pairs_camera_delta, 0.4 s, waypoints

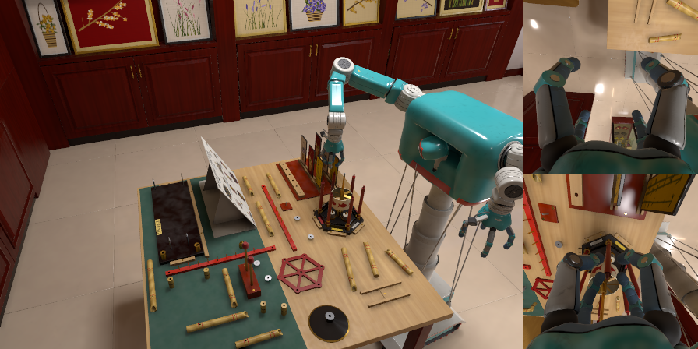R 310 -49 1674, 2 80 60, 94 19 -28, 30, tips 0 -22 123, 21 0 123, 0 22 123, -21 0 123. L 663 194 1126, 2 80 60, -91 -23 34, 106, tips 0 60 123, 59 0 123, 0 -60 124, -60 0 123. Base. Camera 1178, -2 -80 -59

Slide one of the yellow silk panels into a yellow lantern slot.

R: position x=-15 y=-29 z=+42 rotation rx=-0.6 ry=-32.0 rz=-23.7 grip=+1 thumb thumb_x=+0 thumb_y=+0 thumb_z=+0 index index_x=+1 index_y=+0 index_z=+0 middle middle_x=+0 middle_y=+0 middle_z=+0 ring ring_x=+0 ring_y=+0 ring_z=+0 | L: position x=+0 y=+0 z=+0 grip=+1 thumb thumb_x=+0 thumb_y=+0 thumb_z=+0 index index_x=+0 index_y=+0 index_z=+0 ring ring_x=+0 ring_y=+0 ring_z=+0 | base forward=+0 left=+0 turn_left=+0.0
